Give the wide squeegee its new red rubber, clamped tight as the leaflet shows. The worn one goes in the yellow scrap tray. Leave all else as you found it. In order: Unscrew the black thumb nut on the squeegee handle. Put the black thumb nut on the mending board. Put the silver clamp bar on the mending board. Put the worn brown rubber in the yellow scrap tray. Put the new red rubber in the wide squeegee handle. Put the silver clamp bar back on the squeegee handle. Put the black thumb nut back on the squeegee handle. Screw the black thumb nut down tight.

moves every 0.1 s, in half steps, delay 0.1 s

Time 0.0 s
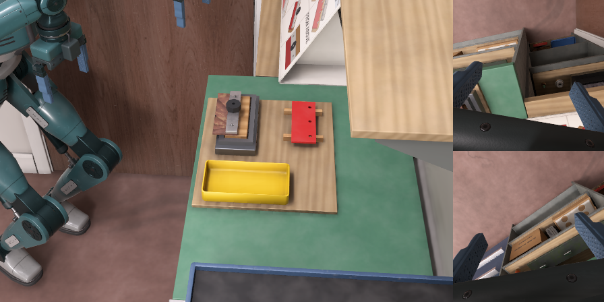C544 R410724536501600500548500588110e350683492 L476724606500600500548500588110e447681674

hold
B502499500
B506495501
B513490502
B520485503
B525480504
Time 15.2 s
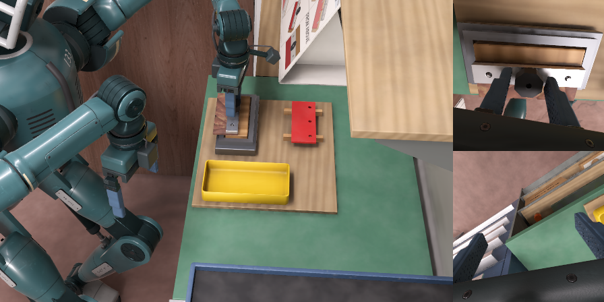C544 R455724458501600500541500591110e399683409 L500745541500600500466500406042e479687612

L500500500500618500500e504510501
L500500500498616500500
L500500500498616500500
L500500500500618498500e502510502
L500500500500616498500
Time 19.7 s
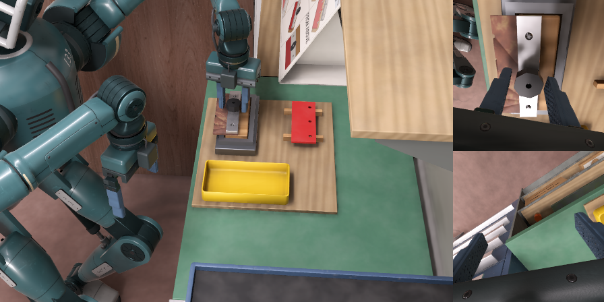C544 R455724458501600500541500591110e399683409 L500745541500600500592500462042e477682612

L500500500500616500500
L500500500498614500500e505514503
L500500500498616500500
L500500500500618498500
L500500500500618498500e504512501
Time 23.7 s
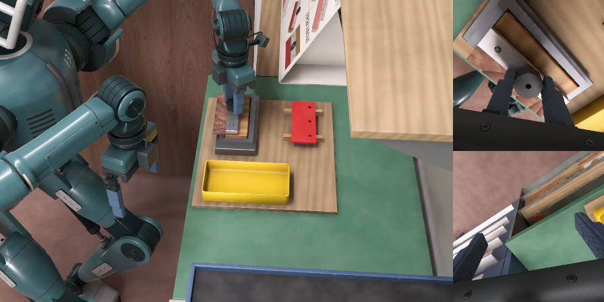C544 R455724458501600500541500591110e399683409 L500745541500600500557500418033e477684612

L500500500500380500500e491482497
L500500500500388500500
L500500500500430500500
L500500500500476500500
hold
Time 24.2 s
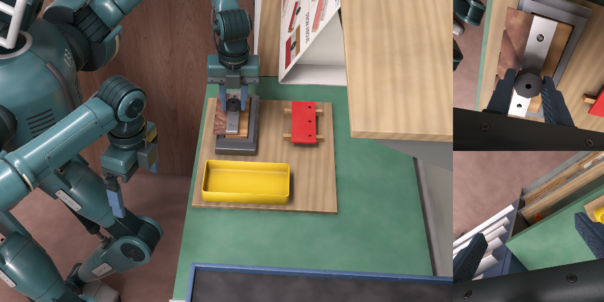C544 R455724458501600500541500591110e399683409 L500745541500600500600500500033e476680611

hold
L500500500500506500510
L500500500500518500509
L500500500500556500500
L500500500498596500500e505512503
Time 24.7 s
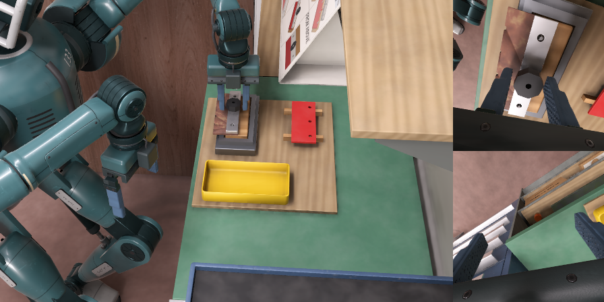C544 R455724458501600500541500591110e399683409 L500745541500600500600500496042e476680611

L502500500498614500500
L500500500500618498500
L500500500500618498500
L500500500500618500500e505514503
L500500500500616500500
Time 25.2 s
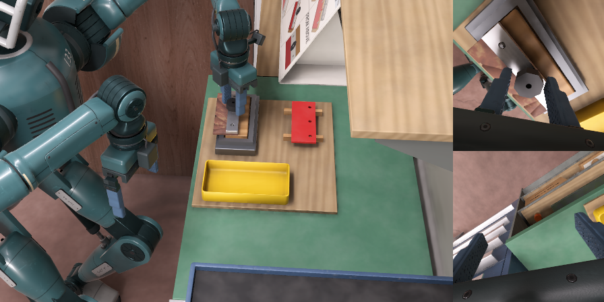C544 R455724458501600500541500591110e399682409 L500745541500600500549500413042e478685612

L500500500500616500500
L500502500500618500500e504512501
L500500500498618500500
L500500500498618500500
L500500500500616500500e504510501
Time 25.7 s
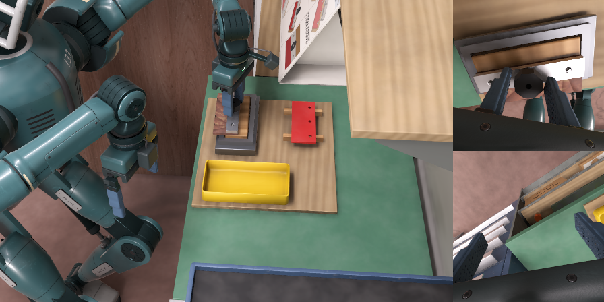C544 R455724458501600500541500591110e399683409 L500745541500600500444500417042e479688613

L500500500500616500500
L500500500498616498500
L500502500498616500500e502508502
L500500500500618500500
L500498500500616500500
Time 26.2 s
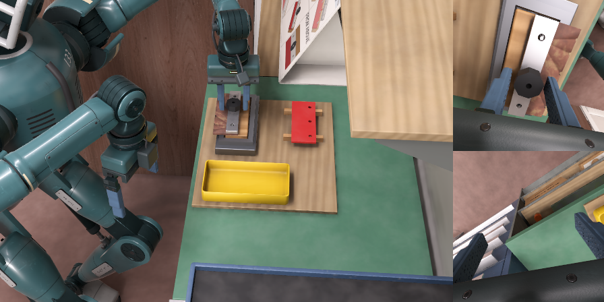C544 R455724458501600500541500591110e399683409 L500745541500600500401500512042e480692613

L500500500500616500500
L500500500500616500500e502506500
L500500500500618500500
L500500498498618500500
L500502500498616500500e502508500
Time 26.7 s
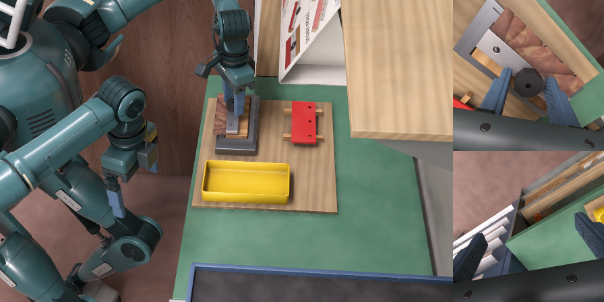C544 R455724458501600500541500591110e399683409 L500745541500600500466500594042e481694613

L500500500500618500500
L500500500500618498500
L500500500498616500500e501508504
L500500500500608500460
L500500500500568500460
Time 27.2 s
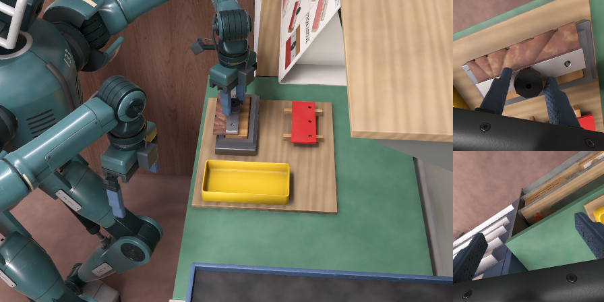C544 R455724458501600500541500591110e399683409 L500745541500600500568500573042e482697613

L500500500500524500460
L500500500500504500466
hold
hold
L500500500500450500500
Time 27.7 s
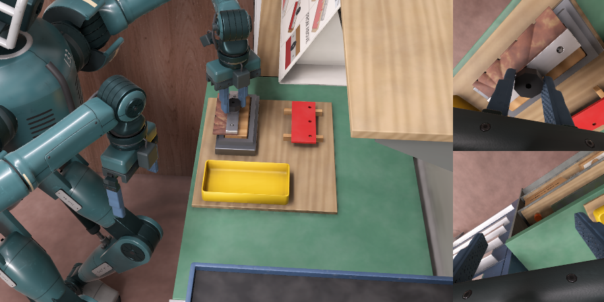C544 R455724458501600500541500591110e399683409 L500745541500600500587500549033e482698613

L500500500500400500500e496490503
L500500500500384500500
L500500500500382500500
L500500500500382500500e497488496
L500500500502382502500
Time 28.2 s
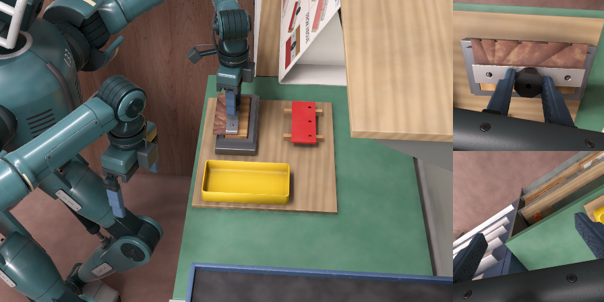C544 R455724458501600500541500591110e399683409 L500745541500600500514500599033e481696613

L500500500502380502500
L500500500500380500500
L500500500502382500500e496486499
L500500500502382502500
L500500500500382502500
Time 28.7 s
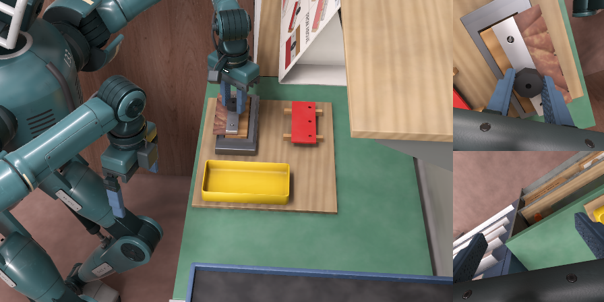C544 R455724458501600500541500591110e399683409 L500745541500600500417500556033e480693613

L500500500500382500500e496486499
L500500500502380500500
L500500500500382500500
L500500500500382500500e496486499
L500500500500382502500
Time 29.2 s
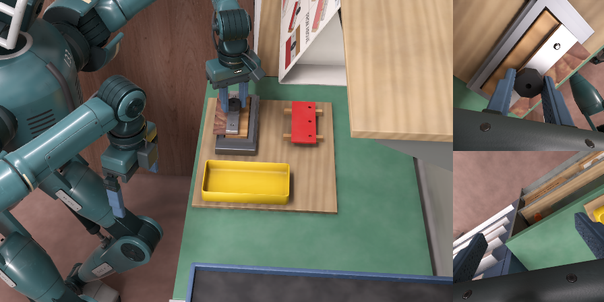C544 R455724458501600500541500591110e399683409 L500745541500600500413501451033e480690613

L500500500500380502500
L500500500500382500500e494486499
L500500500500382500500
L500500500498382500500
L500500500498380500500e494484499
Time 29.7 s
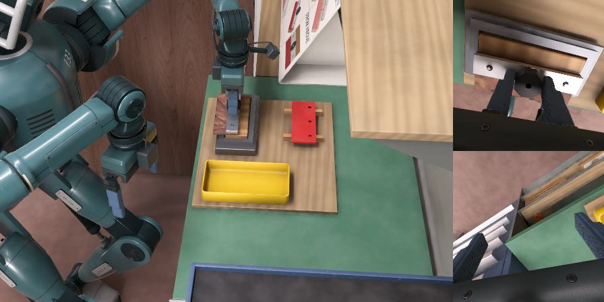C544 R455724458501600500541500591110e399683409 L500745541500600501506501400033e478686612

L500500500500380500500
L500500500500382500500
L500500500500384500500
L500500500500382500500e491480497
L500500502500390500500
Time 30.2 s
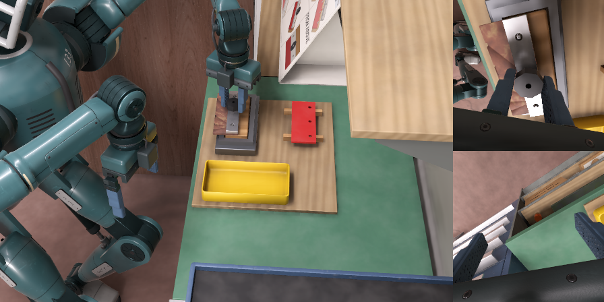C544 R455724458501600500541500591110e399683409 L500745541500600500592500461033e477683611

L500500500500430500500
hold
L500500500500496500500
hold
hold
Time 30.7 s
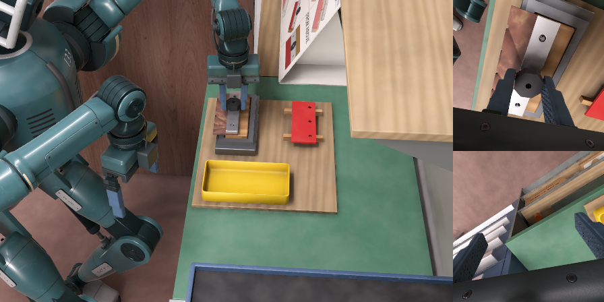C544 R455724458501600500541500591110e399683409 L500745541500600500600500503033e476680611

L500494500
L500488500
hold
hold
hold
L500486500
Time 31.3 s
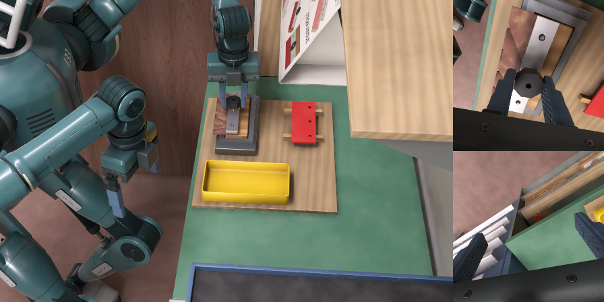C544 R455724458501600500541500591110e399683409 L500743541500600500600500503033e475679611

L502474498500504500500
L512470488500522500500
L522474476500542500500
L528486465500558500500
L530498462500566500500
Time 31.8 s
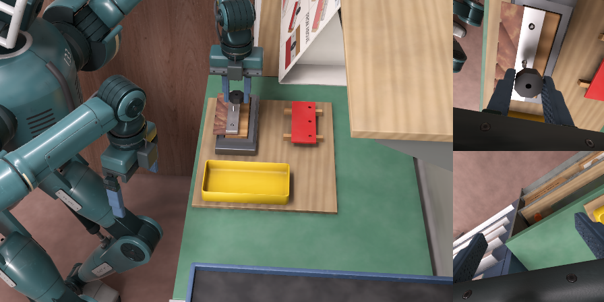C544 R455724458501600500541500591110e399682409 L502737538500600500599500486033e476678608

L532504462500570500500e519504456
L533504460500570498500
L533504460498570498500
L532504462498568500500
L532504462500570500500
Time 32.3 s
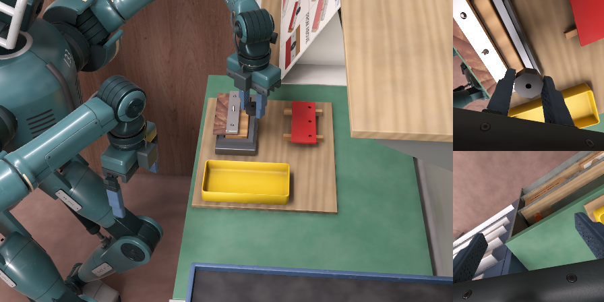C544 R455724458501600500541500591110e399683409 L511737527500600500571500429033e482680596

L531504460500570498500
L533508460500570498500
L532518462500566498500
L523548471498550498500
L515578483498532500500e513532483
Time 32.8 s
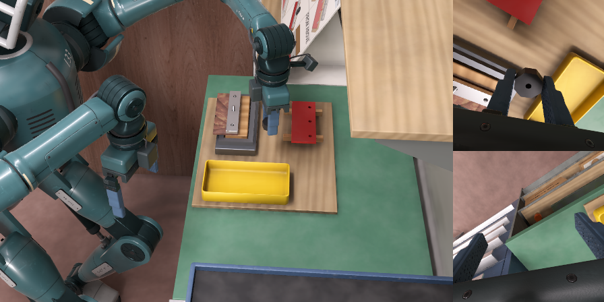C544 R455724458501600500541500591110e399683409 L520740517500600501513501401033e487685584

L507580493500516500500
L502566498
L498542500
L500520502
L500506500
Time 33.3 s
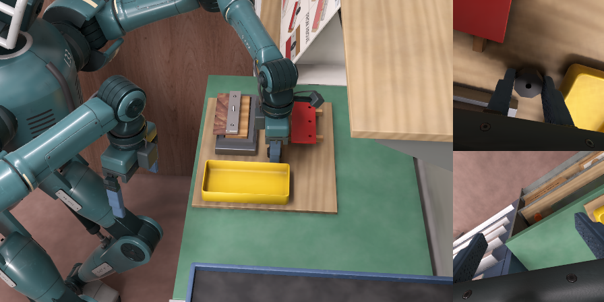C544 R455724458501600500541500591110e399683409 L522758515500600500498500400033e490693581

hold
hold
L500500500500500500510
L500500500500500500509
hold
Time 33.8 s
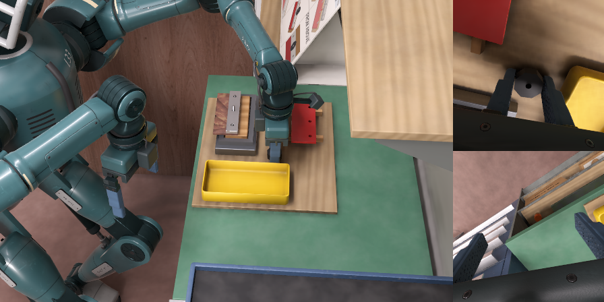C544 R455724458501600500541500591110e399683409 L522758515500600500498500400037e490693581

hold
L500484500
L500458500
L496430503500508500500
L492412510500520500500
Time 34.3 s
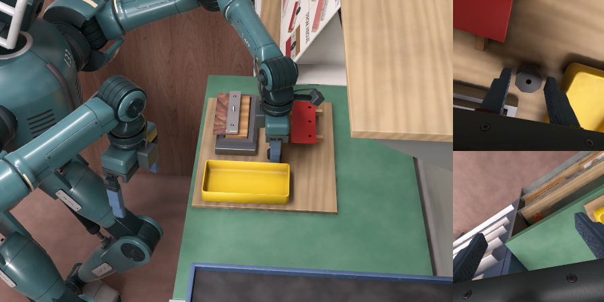C544 R455724458501600500541500591110e399683409 L522754515500600500498500400042e489691581

L483426521500536500500
L473462533500556500500
L467490540500570500500
L465498543500574500500e491502554
L465500543500574502500e491502550
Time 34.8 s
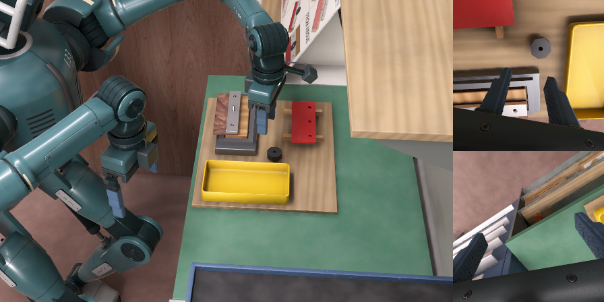C544 R455724458501600500541500591110e399683409 L516740521500600500458500409042e486687590

L465500541500574502500
L467500540500572500500
L467500542500572500500
L467502542500572502500
L467502540500572502500
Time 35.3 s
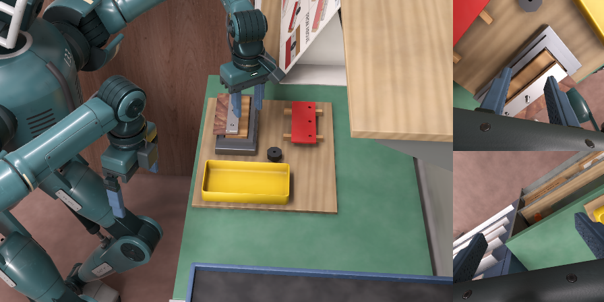C544 R455724458501600500541500591110e399683409 L507739533501600500409500458042e483689604

L471506534500562500500
L480516524500544500500
L488518514500526502500e493504516
L495508505e497500505
Le498498502
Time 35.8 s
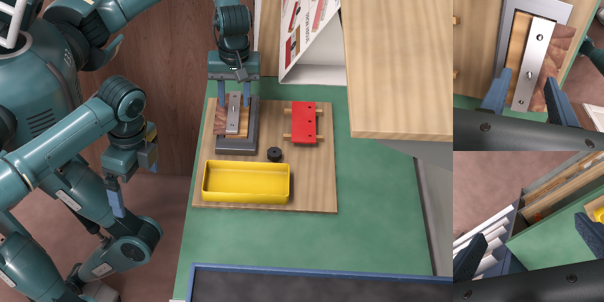C544 R455724458500600500541500591110e399683409 L500742540500600500400500505042e481693613

L500500500
hold
L500510500500500500494
L500528500
L500534502
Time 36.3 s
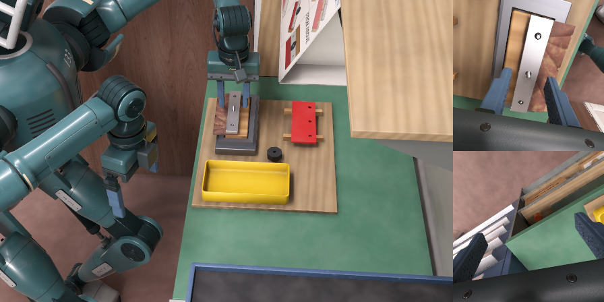C544 R455724458501600500541500591110e399683409 L500743541500600500400500506039e481693613

L500522502
L500510500
hold
hold
L500498500500500500464
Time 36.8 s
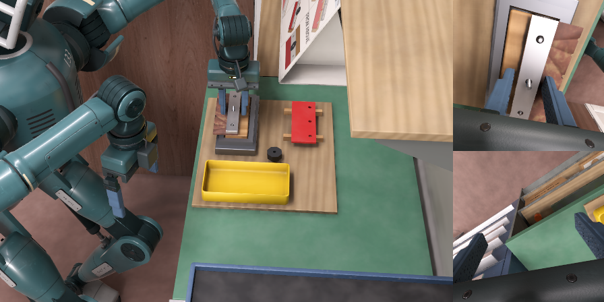C544 R455724458501600500541500591110e399683409 L500748541500600500400500506036e481695613

hold
hold
hold
hold
hold
L500488500
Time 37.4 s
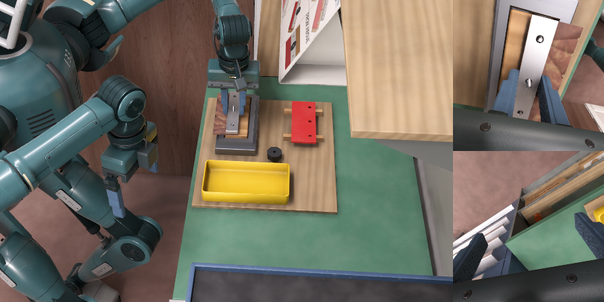C544 R455724458501600500541500591110e399683409 L500748541500600500400500506026e481695613

L500474500
L500464500
L506460499
L534464498
L567478498
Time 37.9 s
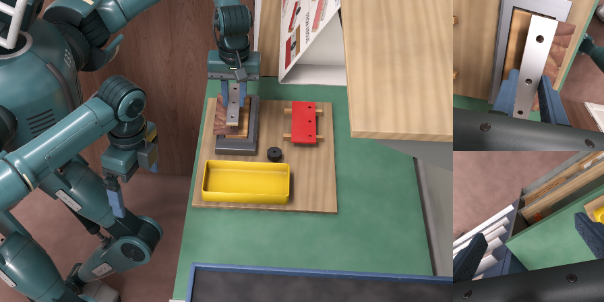C544 R455724458501600500541500591110e399683409 L500741541500600500400500506026e481693613

L585502499500502498500
L589524498e515506471
L567554498e514514477
L538578499
L516578501
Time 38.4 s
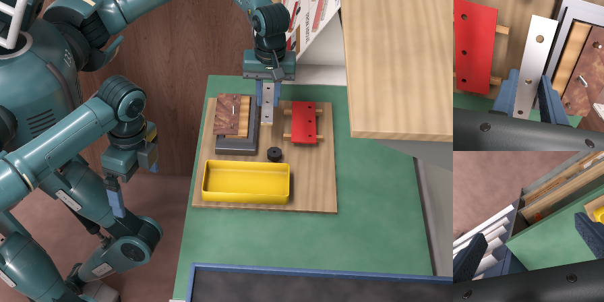C544 R455724458501600500541500591110e399683409 L520744541500600500400500507026e484694606

L506564501500502500500
L500540500
L500520500500500500500
L500506500
hold
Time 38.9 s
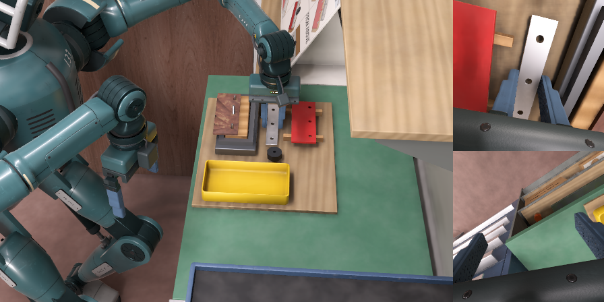C544 R455724458501600500541500591110e399683409 L522759541500600500400500508026e486700606

hold
L500500500500500500510
L500500500500500500508
hold
hold
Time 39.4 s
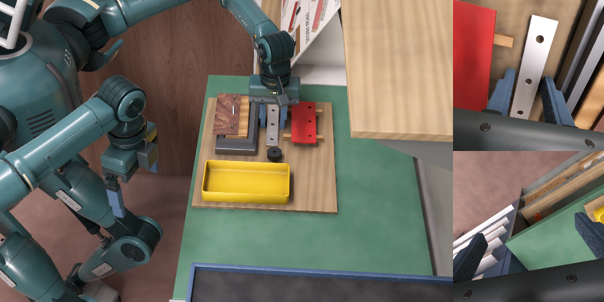C544 R455724458501600500541500591110e399683409 L522759541500600500400500508034e486700606

L500488500
L500466500
L496440499
L488420500
L465424500500500500536
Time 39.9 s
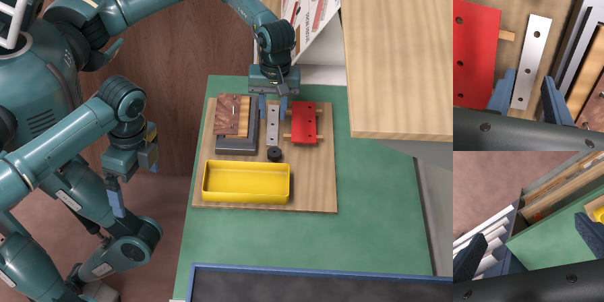C544 R455724458501600500541500591110e399683409 L522749541500600500400500507034e485698606

L433448502e483474521
L413474503500498500500e481482530
L403496503e483492529
L417514503500498502500
L445526502
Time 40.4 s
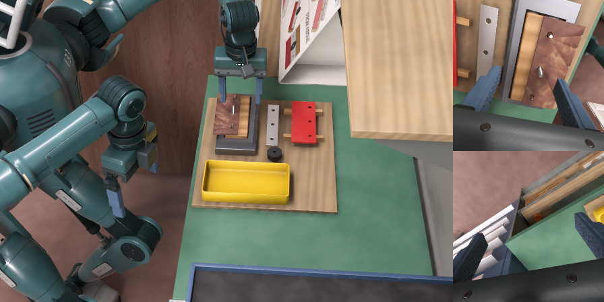C544 R455724458501600500541500591110e399683409 L502740541501600500400501507070e481692612

L472526501
L488514500
hold
hold
hold
L502518502500500500495
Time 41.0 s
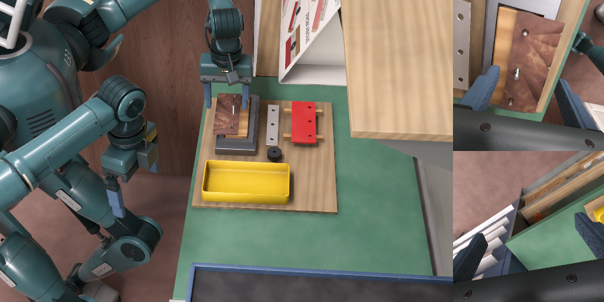C544 R455724458501600500541500591110e399683409 L496744541500600500400500506070e480694614

L502534502
L500530502
L500516500
hold
hold
